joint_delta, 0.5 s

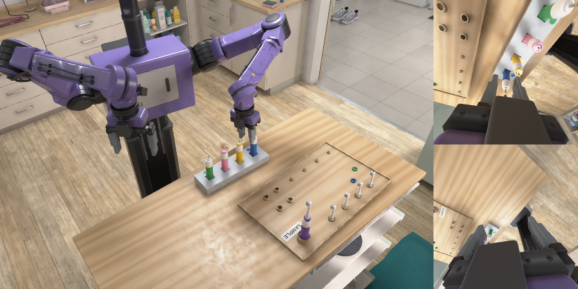R joints 152 29 46 94 109 104 -137, 474 -160 366, 0 0 -100, -57 -82 0, 94. L joints 137 60 45 129 -45 -100 24, 382 252 171, -6 13 -99, -91 -42 0, 35. Torso joints 787. Base. Camera 1244 -270 1004, -69 32 -65, 46 89 -5

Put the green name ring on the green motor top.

R499500500499500500499500 L446617467322406577424500 B500500500
